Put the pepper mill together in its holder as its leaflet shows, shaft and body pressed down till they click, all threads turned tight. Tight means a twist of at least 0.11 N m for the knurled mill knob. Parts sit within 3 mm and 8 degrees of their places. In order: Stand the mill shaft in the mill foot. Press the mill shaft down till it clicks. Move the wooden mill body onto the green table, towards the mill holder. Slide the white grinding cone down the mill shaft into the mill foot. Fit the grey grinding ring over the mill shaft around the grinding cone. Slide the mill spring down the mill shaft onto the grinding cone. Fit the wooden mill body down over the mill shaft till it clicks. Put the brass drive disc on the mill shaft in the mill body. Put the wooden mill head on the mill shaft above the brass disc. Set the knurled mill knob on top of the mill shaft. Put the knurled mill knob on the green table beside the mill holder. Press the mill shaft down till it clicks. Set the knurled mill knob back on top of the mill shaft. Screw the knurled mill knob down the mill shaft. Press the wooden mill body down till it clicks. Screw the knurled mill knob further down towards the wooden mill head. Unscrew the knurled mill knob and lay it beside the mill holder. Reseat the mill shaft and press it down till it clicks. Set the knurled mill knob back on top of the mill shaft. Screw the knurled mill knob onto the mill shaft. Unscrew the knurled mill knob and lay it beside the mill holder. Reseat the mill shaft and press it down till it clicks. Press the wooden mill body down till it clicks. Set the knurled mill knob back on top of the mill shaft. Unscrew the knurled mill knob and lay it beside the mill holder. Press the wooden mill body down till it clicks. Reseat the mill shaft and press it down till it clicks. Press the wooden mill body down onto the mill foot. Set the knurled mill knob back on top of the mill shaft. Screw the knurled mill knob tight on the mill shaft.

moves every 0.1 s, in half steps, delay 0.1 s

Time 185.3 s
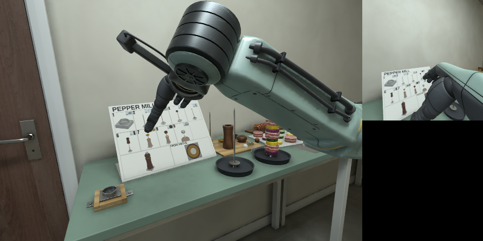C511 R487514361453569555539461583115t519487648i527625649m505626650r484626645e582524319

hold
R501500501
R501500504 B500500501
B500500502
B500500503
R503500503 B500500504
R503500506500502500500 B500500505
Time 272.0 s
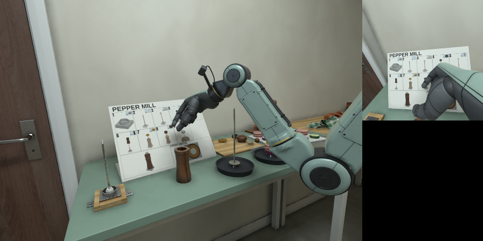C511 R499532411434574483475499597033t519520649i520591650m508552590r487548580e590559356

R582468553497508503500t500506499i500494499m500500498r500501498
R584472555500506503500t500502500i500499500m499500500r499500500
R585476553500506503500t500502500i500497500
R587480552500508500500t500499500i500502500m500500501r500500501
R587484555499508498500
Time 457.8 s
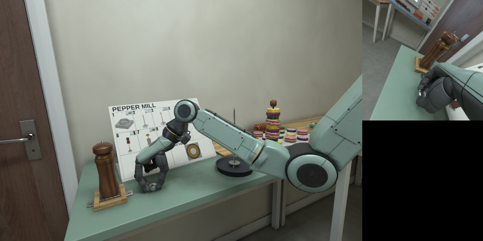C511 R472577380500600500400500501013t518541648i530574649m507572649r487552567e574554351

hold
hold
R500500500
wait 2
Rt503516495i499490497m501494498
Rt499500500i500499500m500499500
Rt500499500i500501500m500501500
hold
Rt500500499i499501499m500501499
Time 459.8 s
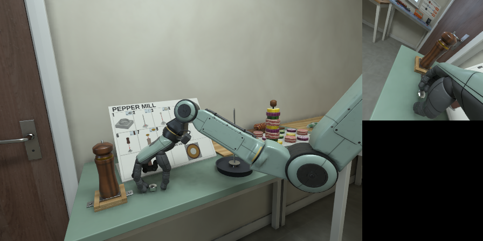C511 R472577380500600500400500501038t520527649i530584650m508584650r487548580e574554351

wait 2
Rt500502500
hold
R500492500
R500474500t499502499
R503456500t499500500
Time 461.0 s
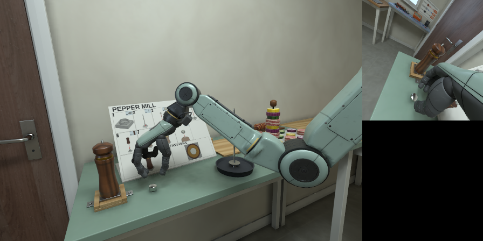C511 R474564380499600500400499501036t520529649i530583650m508584650r487548580e571551353

hold
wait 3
Rt505502500i501505501m500501500
Rt534517497i502527500m500514503r500499508
Rt557541483i503555491m500550502r498510539
Rt556562463i503575470m499573491r494559563
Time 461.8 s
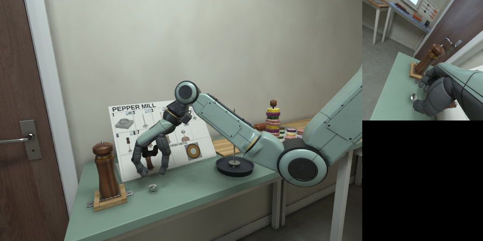C511 R474563380500600500400500501040t540537649i532600651m508592652r487547585e570551353

Rt525572449i502557470m498580470r491612537
Rt495559454i500528480r493614496
Rt484533475i500510490r497570472
Rt488510495i499501500m499504496
Rt496492508i495475519m498475518r500495504
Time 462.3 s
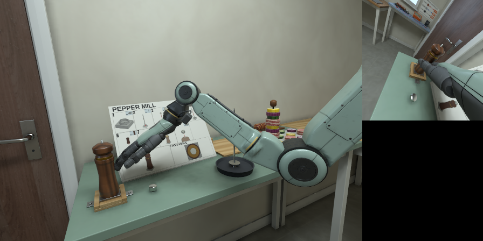C511 R474564380500600500400500501033t574621590i533665623m506681625r478671620e570551353

R499498498500500500500t493475515i491437531m498418524r503442526
Rt481459513i490406524m501382486r507391504
Rt466448501i495424509m503403451r508392457
Rt466456492i500455498m503453447r505436442
Rt477471494i501486497m501490474
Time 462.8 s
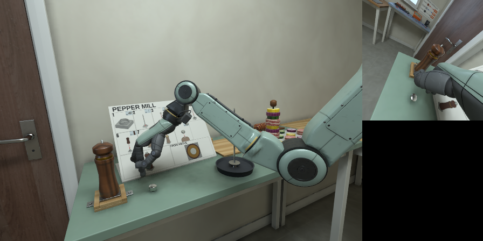C511 R474563380500600500400500501000t546574604i522571652m507556609r485554608e570551353

Rt489488496m501497492r501498489
Ri500497499m500500494r501500493
R497490500t497498497i500495499r500501494
R490470498500502503500i500495499
R480448496498502507500i501495499
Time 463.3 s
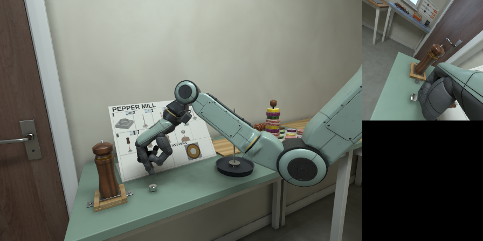C511 R473562380499600500400499501000t529554597i523561650m508552590r487549581e569550353

R475430495498502510500i500498499
R469416495499504511500
R465410493498504513500
R464408492496504514500i500499500
R461410491497506515500i500498500
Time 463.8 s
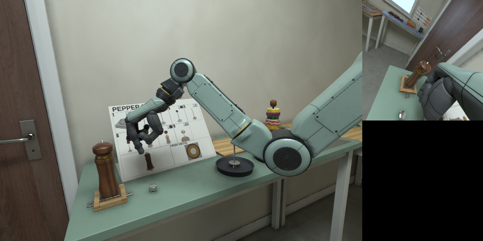C511 R466543378490600499401490504000t528553596i523558649m507553590r486549580e561544356

R454414489497508518500i500499500
R447418487495508522500
R443442488495510525500i500501500
R441480487495512525500
R450512488497510524500
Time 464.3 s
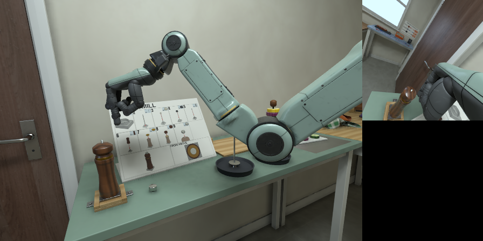C511 R449520375470595496405470513000t528553596i523557649m507553590r486549580e552536355

R464532492497508518500
R478538495499506511500i500502501
R490532498
R499520498500502503500
Ri499500500
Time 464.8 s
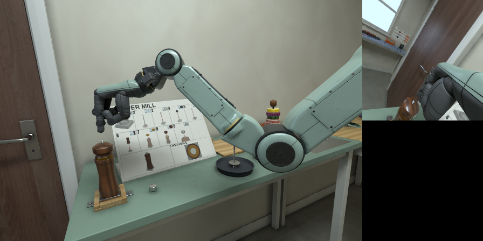C511 R442527373459591496410461519000t528553596i523558649m507553590r486549580e556541352

R501504502
hold
R500500500
hold
hold
hold
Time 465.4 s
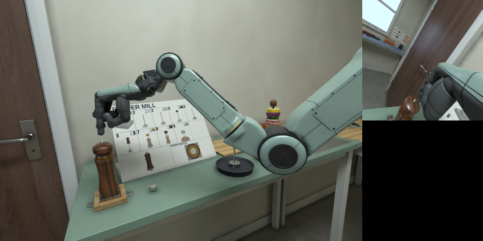C511 R442527373459591497410460519000t528553596i523558649m507553590r486549580e557542352

R502506499
R500512497
R500512497
R500510500
R500508500
R500508500
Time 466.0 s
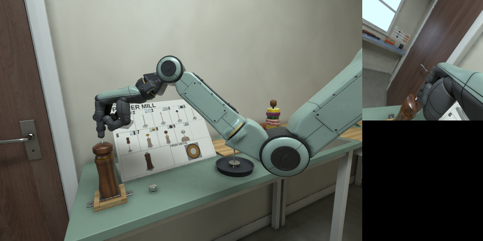C511 R442530373459591497410460519000t528553596i523558649m507553590r486549580e558543351

R500506500
R500504500
R500506500
R500506500i500499500
hold
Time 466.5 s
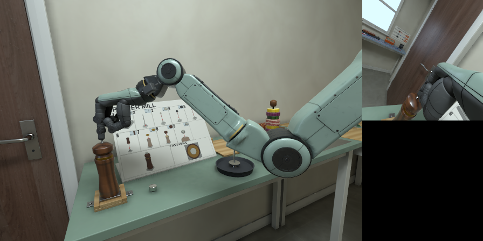C511 R442531372459591497410460519000t528553596i523558649m507553590r486549580e558543351

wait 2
R500508500i500499500
R500512500i500498499
R500514500i500498500
R500516500
R497518500
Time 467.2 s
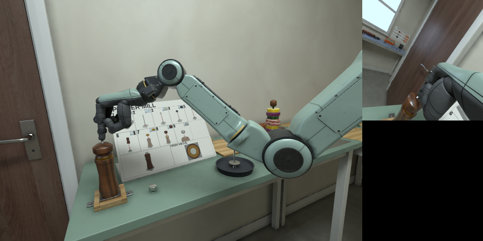C511 R442531372458591497411459519000t528553596i523558649m507553590r486549580e559544351

R497520500i500500501
Ri500502501
R500522500i500499500
Ri500497499
Ri501496499
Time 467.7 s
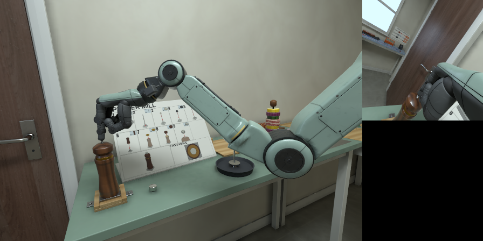C511 R442531372457590497411459519000t528553596i523560650m507553590r486549580e559544351

R496522501i501495498
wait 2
Ri500499500
R497518500
R497496500
R497476500i500497499
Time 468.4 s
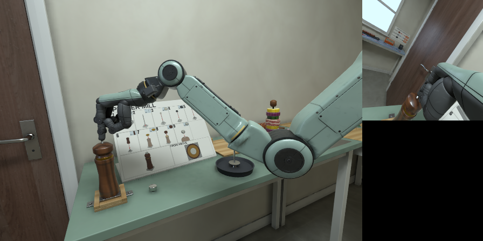C511 R442531372458591497411459519000t528553596i523558649m507553590r486549580e558543351

R500474500
Ri499500500
Ri500501500
hold
R497500500
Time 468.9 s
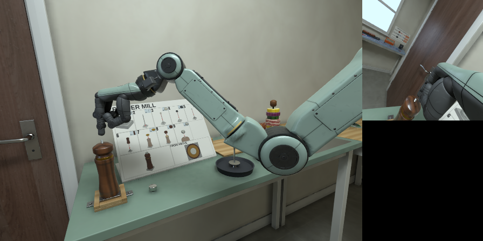C511 R442527372459591496410460519000t528553596i523557649m507553590r486549580e557542351

Ri500502501
hold
hold
R500506500i499500500
R497510500
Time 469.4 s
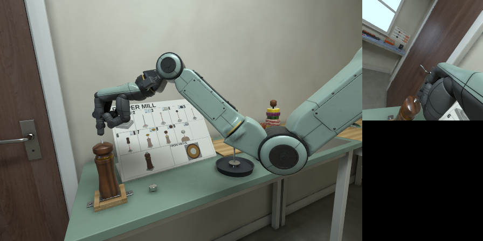C511 R442527372459591497410460519000t528553596i523558649m507553590r486549580e557542351

R497512500
R499510498
R502508499
R500506500
R498506501
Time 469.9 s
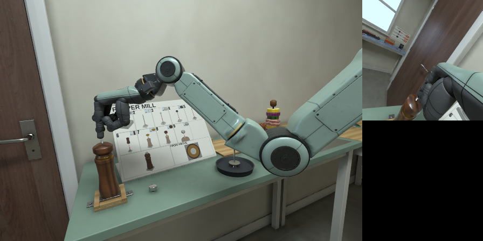C511 R441530372459591496410460519000t528553596i523558649m507553590r486549580e558543351

R498506501
R501506502
R501508502
R498512501
R498514501i500499500
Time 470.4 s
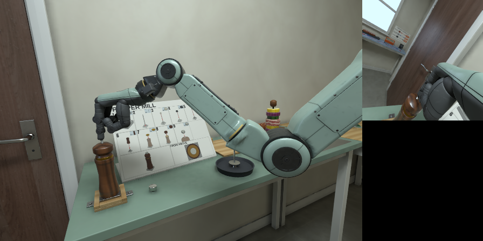C511 R441531372458591497411460519000t528553596i523558649m507553590r486549580e558543351

R500518500
R498520501
R498522501
Ri500498499
hold
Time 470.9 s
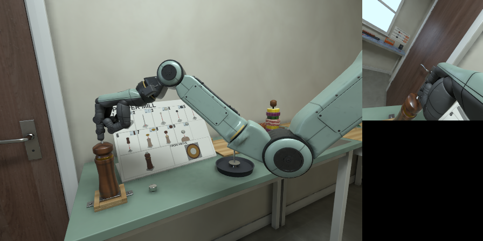C511 R441531372457590497411459519000t528553596i523559649m507553590r486549580e559543351

Ri501497499
hold
Ri501495498
Ri500496499
R497522500i500496499
Ri501494498
Ri501496499
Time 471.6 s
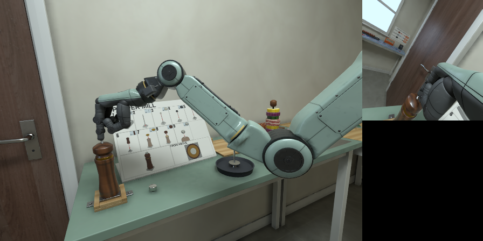C511 R441531372457590497411459519000t528553596i523558649m507553590r486549580e559544351

R497524503
hold
Ri500497499
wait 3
R497496500
R499474498
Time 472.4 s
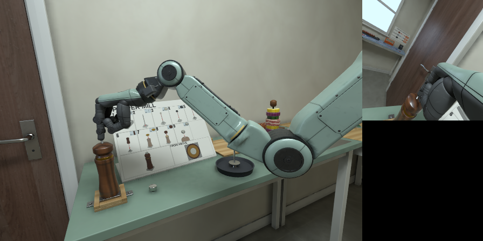C511 R441531373457590497411459519000t528553596i523558649m507553590r486549580e559544351

R497474500
Ri500501500
R502496499
hold
Ri500502501
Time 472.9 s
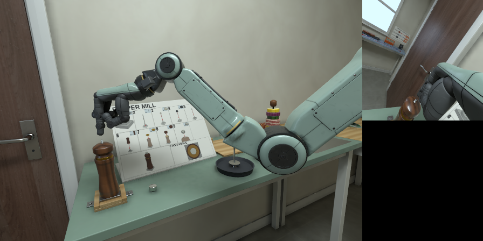C511 R441527372459591496410460519000t527553597i523557649m507553590r486549580e556541351

hold
hold
R510482502500502497500i499500500
R518470506499504493500
R533478511500508484500
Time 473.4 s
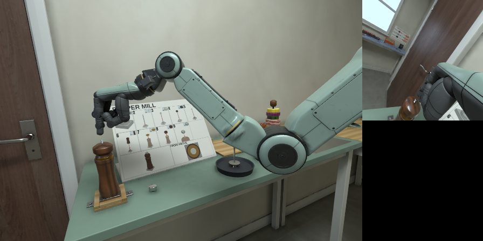C511 R442526373460591497410461520000t528553596i523558649m507553590r486549580e556541351

R548496517500514476500
R558502519499516472500
R561506519498518470500
R555508518498518470500
R551508517498514473500
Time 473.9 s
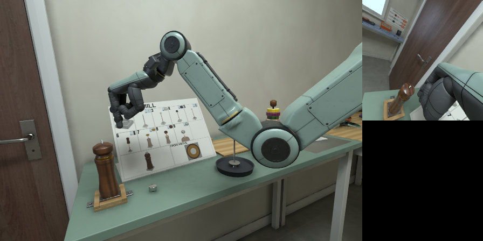C511 R458525378481598500407483534000t528553596i523558649m507553590r486549580e552537353

R543504513499512477500
R534504513500510482500
R523504509501506486500
R516502507501504489500
R508500503
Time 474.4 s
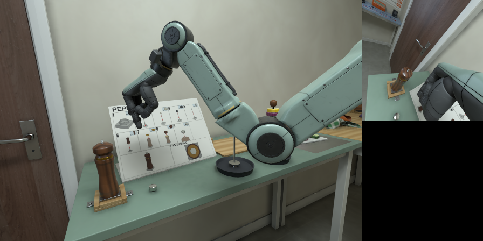C511 R468526381498600500409498542000t528553596i523558649m507553590r486549580e550535354

R503500500
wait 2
Rt500500503i500503501m500500501
Rt499499518i499518504m500501513
Rt496480544i502543505m499512537
Rt493447548i506557500m499546554
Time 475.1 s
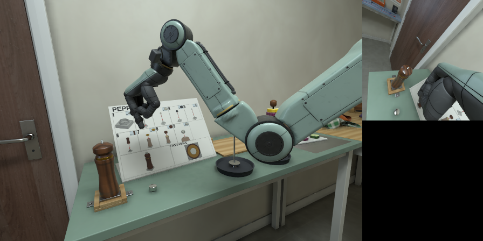C511 R469526381500600500410500543000t527553607i523567652m508552598r486549580e550535354

Rt494440532i505549496m501569544
Rt496455509i506527495m502551522
Rt499479498i504515496m502529502
Rt499492498m501512499
Rm500509500
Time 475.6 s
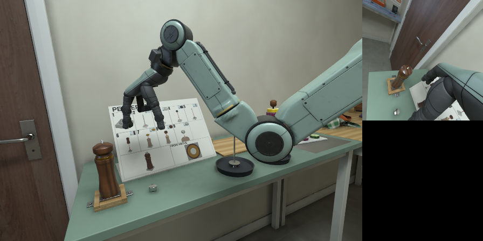C511 R469526381500600500410500543110t520490648i530620651m508619649r486549580e550535354

Rt500498500
hold
Rt500504501i500501499m500499500
R503516500t500510501i500498500m500495500
R504536502t500512501i500495499m500492500
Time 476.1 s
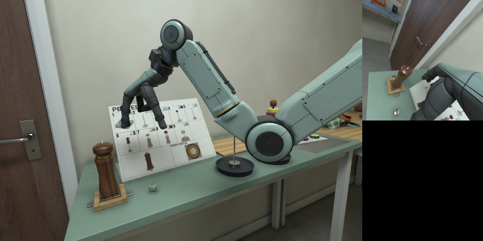C511 R469526381500600500410500543114t520489648i530620651m508625650r486549580e551535354

R507558502t500512500i500494499m500490500
R508576503t500511500i500495498m500489500
R511590504t500511500i501494499m500489500
R513596502t500511500i501492500m500489500
R511592501t500511500i500490500m500489500
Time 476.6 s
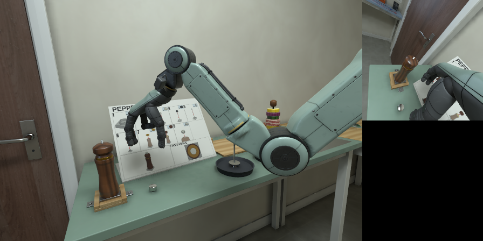C511 R471546382500600500410500543083t520508649i531610650m508609650r486549580e563547350

R510584502t500511500i500489500m500489500
R508572503t500510500i500489500m500489500
R507560502t500508500i500489500m500489500
R506542500t500507500i500489500m500489500
R504530502t500501500i500495500m500495500
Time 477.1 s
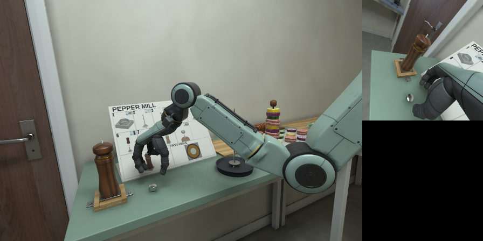C511 R473565382500600500410500543053t520522649i531595650m508594650r486549580e571553348

R501516502t500502500i500495500m500495500
Rt500499500i500499500m500499500
Rt500508499i499495499m500496499r500500498
Rt500501500i500498500m500499500r500499500
Rt500504500i500498500m500498500
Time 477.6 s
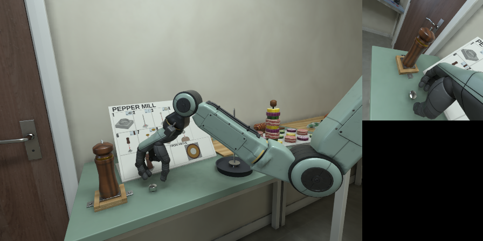C511 R474569383500600500410500543039t520528648i530585650m508585649r486549579e573554347

Rt500498500i500501500m500501500r500500501
Rm500501500
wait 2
R496506493
R493516482
R492524481
R495528488
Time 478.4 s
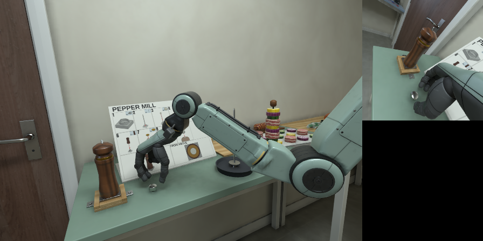C511 R473572380500600500410500543040t520527648i530586650m508586649r486549580e574555346

R499526496
R500520500
R500512500
hold
hold
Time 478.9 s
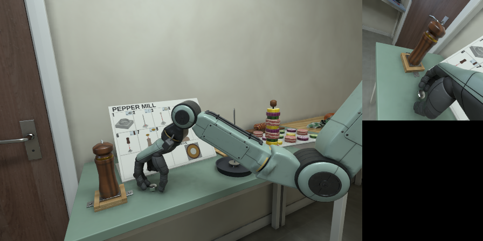C511 R472577379500600500410500543040t520527648i530586650m508586649r486549580e575556345

Ri500501500
Rt500504500i500497500m500497500
Rm500496500
Rt500504500i500496500m500496500
Rt500503500i500496500m500496500
Rt500503500m500496500
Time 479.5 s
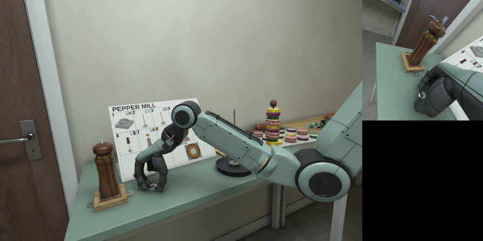C511 R472577379500600500410500543032t520531648i530582650m508581649r486549580e575556345

Rt500503500i500496500m500496500
Rt500503500i500496500m500496500
Rt500503500m500496500
Rt500503500i500496500m500496500
Rt499504500i500496500m500496500
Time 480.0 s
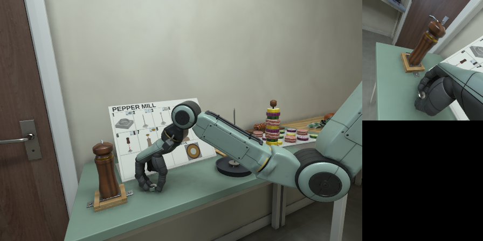C511 R472577379500600500410500543023t520534648i530577650m508576650r486549580e575556345

Rm500496500
Rt500499500i500496500m500501500
Rt500503499i500499500m500499499r500500499
Rt501509498i500498499m500497498r500500497
Rt501511497i499498498m500495498r500500496
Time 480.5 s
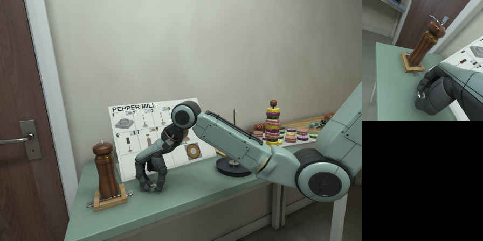C511 R472577379500600500410500543019t520536648i531574650m508574649r486549579e575556345

Rt501507498i500498499m500497499
R500486500i499497499r500500497
R500468500t500506499i499496499m500496499r500500497
R494454502500496500500r500500497
R490444503500492500500t500507499i500495499r500501497
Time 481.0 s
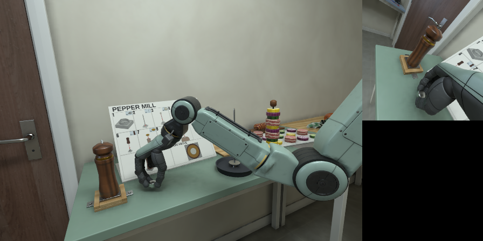C511 R472571379500600500409500542017t520537648i530574649m508573649r486549573e573554346

R481430508500482500500t501509498m500496499r500501497
R472418513499472498500m500495498r500501497
R466408516499468498500t501511497i499494499m499494498r500501497
R466404516500466500500t501512497r500501497
R465404514500464500500m499494498r500501498
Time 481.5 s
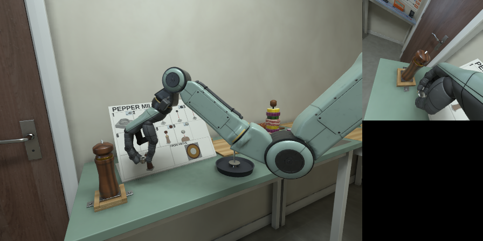C511 R464548383500600501401500517016t520538648i531574650m508572650r486550569e558542355

R465406514498464501500i499493498m500494498r500501499
R465414511498464501500r500501499
R467424505500464500500
R469434500500466500500
R471446496498466501500
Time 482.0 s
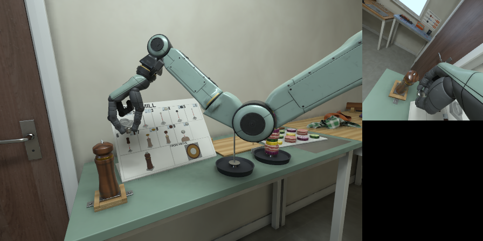C511 R455526385501600501402501482016t520538649i531574650m508572650r486552567e544522366

R471458491498464501500
R473468487498464501500
R474480482498464501500
R475492477500464500500
R477500473500464500500
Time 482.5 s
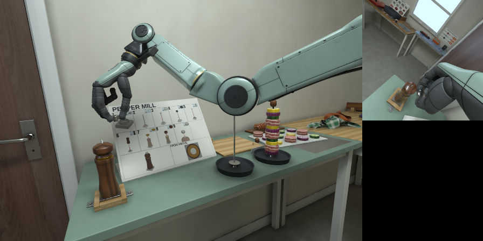C511 R448518381500600500412500452016t520538649i531574650m508572650r486552567e538509369

R478504471498466501500
R479506473500468503500
R481506474500470503500
R486514478500474500500
R489526484500480500500
